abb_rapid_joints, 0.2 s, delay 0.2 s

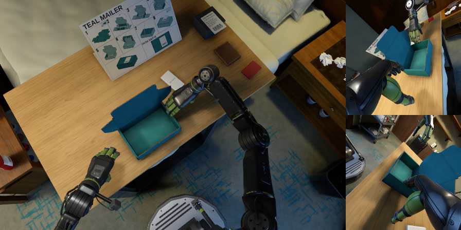R joints 57 43 -37 59 96 -93 -84, 541 -318 77, 7 7 -99, 2 100 8, 96, tips 15 -10 124, 21 104 125, 4 106 124, -13 105 122, -28 103 103. L joints 68 42 -62 114 67 -63 16, 478 53 166, 12 -13 -98, -61 77 -17, 80, tips 15 1 125, 21 -94 125, 4 -94 125, -13 -94 122, -27 -93 108. Torso joints 359. Base. Camera 264 -67 1125, 25 -18 -95, -58 -81 1
T_ROB_R: MoveAbsJ [57.3,43.3,-36.8,59.2,95.7,-93.2,-83.6], vmax, fine, tool0;
T_ROB_R: g_MoveTo 96.0;
T_ROB_R: Set_thumb [15.3,-10.3,123.6];
T_ROB_R: Set_index [20.7,104.3,124.7];
T_ROB_R: Set_middle [4.1,105.7,124.4];
T_ROB_R: Set_ring [-12.7,105.1,121.9];
T_ROB_R: Set_little [-27.5,102.6,103.2];
T_ROB_L: MoveAbsJ [68.3,41.6,-62.2,113.9,66.8,-62.8,16.0], vmax, fine, tool0;
T_ROB_L: g_MoveTo 80.3;
T_ROB_L: Set_thumb [14.9,0.9,124.6];
T_ROB_L: Set_index [20.7,-94.4,125.2];
T_ROB_L: Set_middle [4.0,-94.4,124.9];
T_ROB_L: Set_ring [-12.8,-94.3,122.1];
T_ROB_L: Set_little [-26.9,-93.0,107.7];
Set_torso [359.2];
Set_base [0.0,0.0,0.0];

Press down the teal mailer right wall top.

T_ROB_R: MoveAbsJ [57.1,42.8,-37.8,58.9,94.5,-92.8,-83.5], vmax, fine, tool0;
T_ROB_R: g_MoveTo 95.5;
T_ROB_R: Set_thumb [15.9,-10.6,123.9];
T_ROB_R: Set_index [21.0,103.7,125.1];
T_ROB_R: Set_middle [3.2,102.8,126.5];
T_ROB_R: Set_ring [-12.7,105.2,121.9];
T_ROB_R: Set_little [-27.6,103.1,102.4];
T_ROB_L: MoveAbsJ [68.3,41.5,-62.3,113.7,66.9,-62.8,15.9], vmax, fine, tool0;
T_ROB_L: g_MoveTo 80.7;
T_ROB_L: Set_thumb [15.0,1.2,124.4];
T_ROB_L: Set_middle [4.0,-94.5,124.8];
T_ROB_L: Set_ring [-12.8,-94.5,122.1];
T_ROB_L: Set_little [-27.5,-95.3,106.9];
